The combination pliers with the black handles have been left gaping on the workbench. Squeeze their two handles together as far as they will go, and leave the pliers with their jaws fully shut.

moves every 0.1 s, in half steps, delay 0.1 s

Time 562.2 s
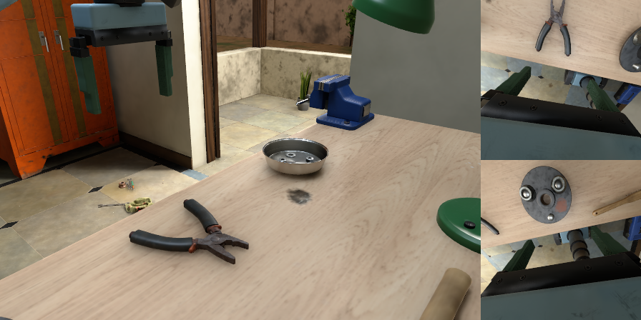C524 R408532307500600500436500423110e345489268 L461533379500600499435500424110e418479440

hold
L510508496499498499500
L526522492496498496500
L543542490495496491500
L554558487493496490500
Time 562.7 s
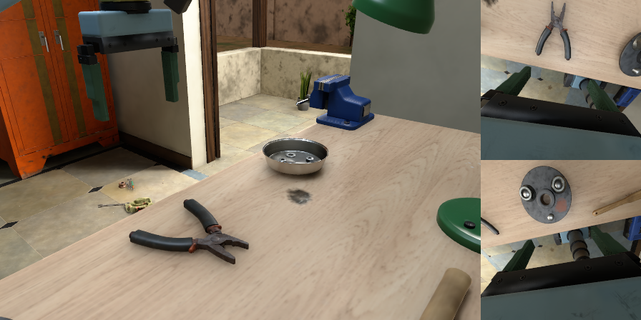C524 R408532307500600501436500423110e345489268 L466538377504600497437500423110e420480439

L557568485493496490500
L554572485492494488500
L546576487492494488500
L538582491492496488500
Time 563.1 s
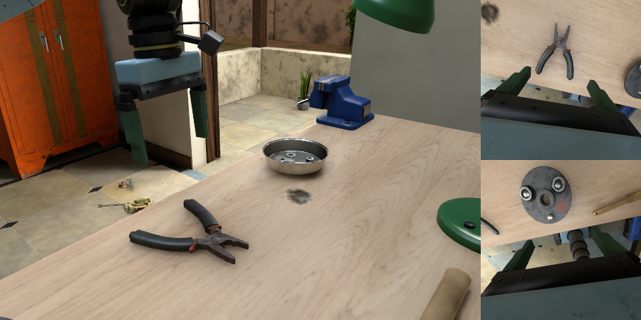C524 R408532307500600500436500423110e345489268 L478554374511599492440501420110e425485435

L530586491492496488500
L521588494490494490500
L513576496492494491500
L507556499495496491500
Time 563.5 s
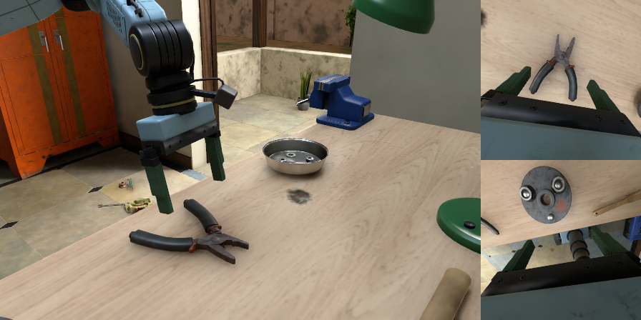C524 R408532307500600500436500423110e345489268 L483572373519597487443500418110e428492433

L501530499
L500512500497500497500
L500502500
hold
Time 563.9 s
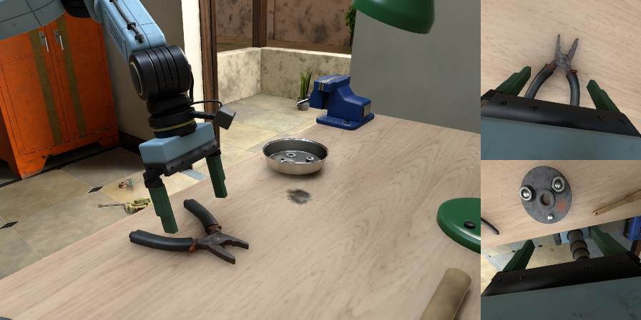C524 R408532307500600500436500423110e345489268 L483576372522597485443500418110e428493434

hold
L503512497
L504530496
L504542496
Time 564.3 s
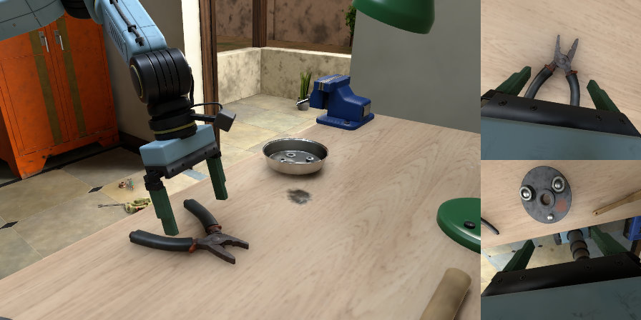C524 R408532307500600500436500423110e345489268 L484579372522597485443500418110e429494432

L504542496
L501536499
L500528500
L500516500
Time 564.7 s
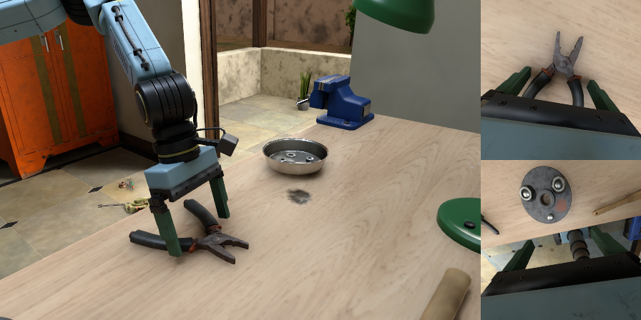C524 R408532307500600500436500423110e345489268 L484587371522597485443500418110e431496429

hold
hold
L500500500500500500460
L500500500500500500460
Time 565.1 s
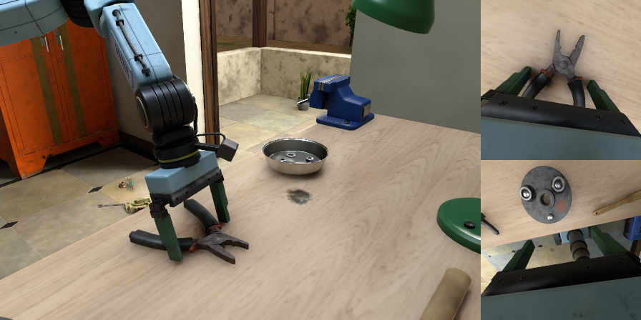C524 R408532307500600500436500423110e345489268 L484588371522597485443500418102e431497429

L500500500500500500460
L500500500500500500490
L500500500500500500460
L500500500500500500460
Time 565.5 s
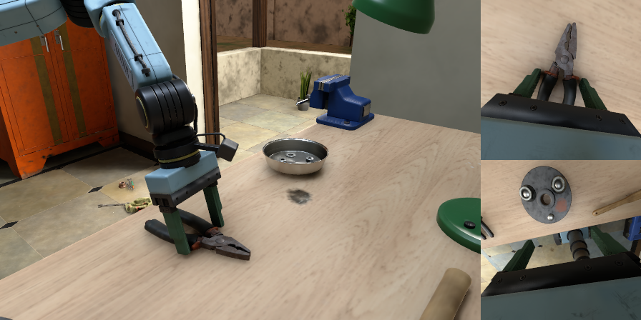C524 R408532307500600501436500423110e345489268 L484588371522597485443500418077e431497429

L500500500500500500460
L500500500500500500460
L500500500500500500490
L500500500500500500490
L500500500500500500490
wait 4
L500500500500500500540
L500500500500500500540
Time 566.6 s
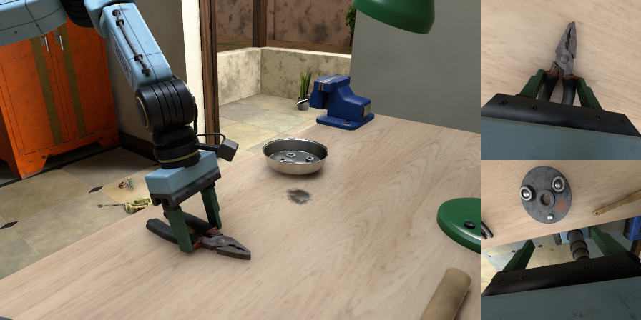C524 R408532307500600501436500423110e345489268 L484588371522597485443500418063e431497429

L500500500500500500540
L500500500500500500527
hold
hold
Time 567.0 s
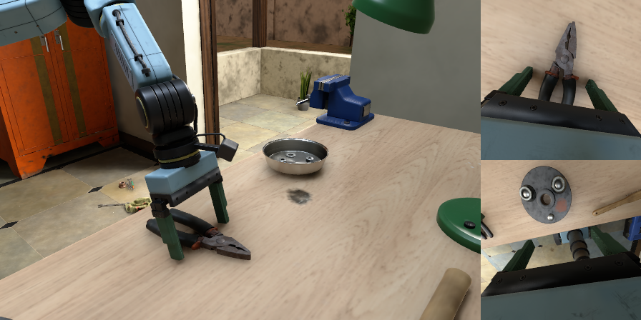C524 R408532307500600501436500423110e345489268 L484588371522597485443500418110e431497429

L500496500
L500480500
L499458501
L494438503
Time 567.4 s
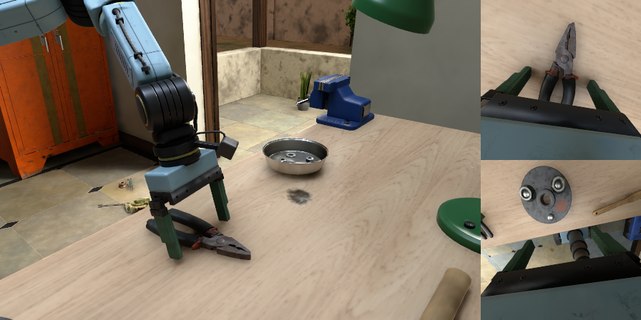C524 R408532307500600501436500423110e345489268 L484585371522596485443500418110e430495431

L493426504
L490420507
L487426510
L487444510
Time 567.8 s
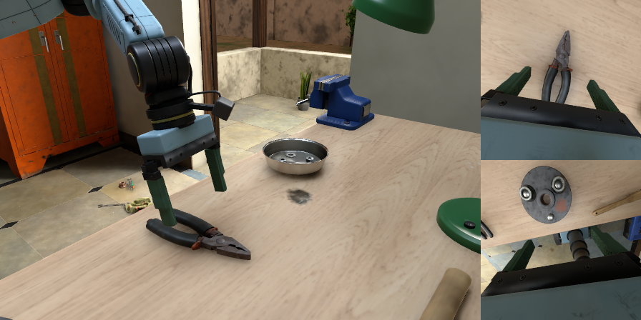C524 R408532307500600501436500423110e345489268 L482569373522596485443500418110e426491437

L490462507
L494482503
hold
L500500500
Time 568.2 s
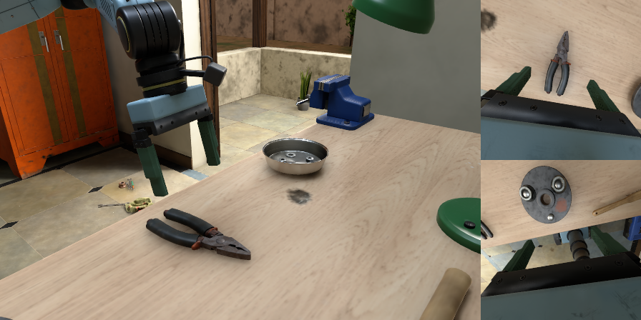C524 R408532307500600501436500423110e345489268 L480562374522596485443500418110e424490439

hold
hold
hold
hold
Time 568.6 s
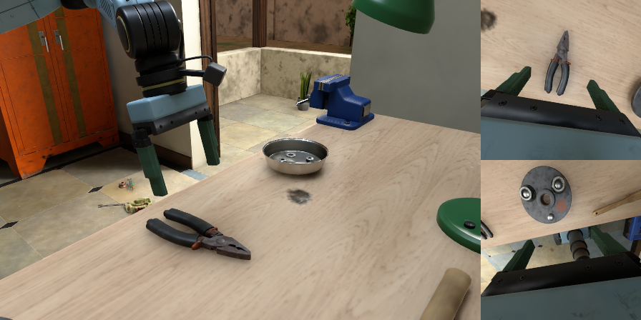C524 R408532307500600501436500423110e345489268 L480562374522597485443500418110e424490439

hold
hold
hold
hold
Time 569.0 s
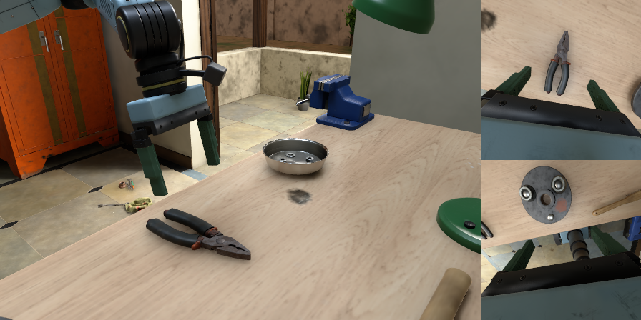C524 R408532307500600501436500423110e345489268 L480562374522596485443500418110e424490439

done
